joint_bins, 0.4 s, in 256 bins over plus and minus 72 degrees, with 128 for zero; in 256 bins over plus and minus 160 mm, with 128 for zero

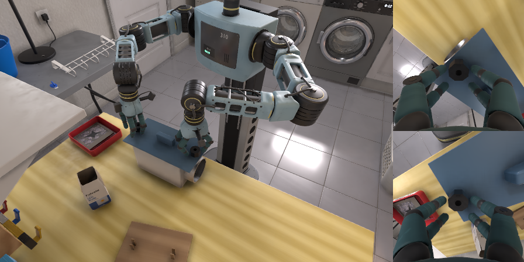R joints 88 9 -84 67 -99 93 158, 551 -12 153, 8 -2 -100, 18 98 0, 41, tips 18 -29 131, 19 29 131, -19 27 131, -19 -27 131. L joints 84 54 -80 105 92 -94 -158, 462 208 152, -4 -7 -100, 87 -49 0, 42, tips 19 29 131, 19 -29 131, -19 -27 131, -19 27 131. Torso joints 767. Base. Camera 842 609 756, -50 -51 -69, -71 71 -1

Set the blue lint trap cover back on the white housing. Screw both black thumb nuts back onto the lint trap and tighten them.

129 129 129 129 133 125 54 95 128 128 128 128 128 128 128 128 128 128 127 128 129 128 129 128 125 130 203 94 128 128 128 128 128 128 128 128 128 128 128 128 127 128 128 128
